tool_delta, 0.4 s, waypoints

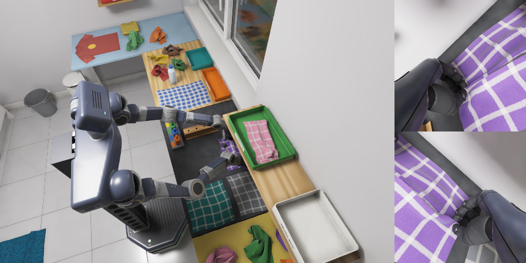R 209 1323 641, 2 100 1, 93 -2 37, 0, tips 17 42 123, 24 57 125, 5 57 124, -10 43 56, -22 42 51. L 160 1323 835, -5 100 -2, -98 -5 -18, 0, tips 18 -48 119, 24 -60 124, 5 -55 122, -10 -41 57, -22 -41 52. Base. Camera 1338, -5 82 57, 100 6 0

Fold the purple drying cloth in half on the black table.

R500499502500500500500t503526486i496486494m500486493r500500500l501499501 L500500498500500500500t501483491i497516494m500509496r500499499l500500500 B500500500
